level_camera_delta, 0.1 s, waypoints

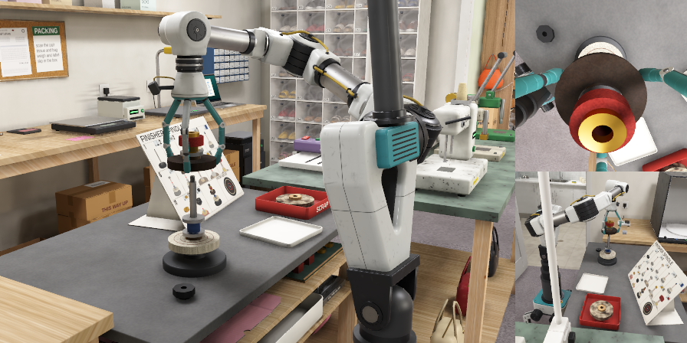R -149 270 1228, 0 100 0, 5 0 100, 102, tips 0 -58 199, 49 29 199, -50 29 200. Base. Camera 519, 0 23 97, 100 0 0

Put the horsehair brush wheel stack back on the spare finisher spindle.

R501539500500500500485t500521498i472483496m528483496 B500500500
